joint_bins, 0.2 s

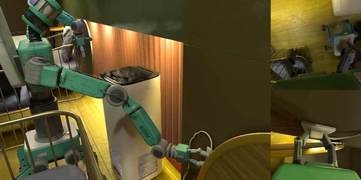R joints 72 22 -13 45 -141 -57 89, 617 -742 485, 63 -77 1, 0 1 100, 39. L joints 170 37 20 133 -46 -60 45, 330 305 801, 0 0 -100, 0 -100 0, 116. Torso joints 33. Base. Camera 43 -1335 1156, 36 85 -38, 91 -42 -6

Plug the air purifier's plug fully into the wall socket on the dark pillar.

128 128 128 128 128 128 128 131 128 128 128 128 128 128 128 255 128 128 128 128
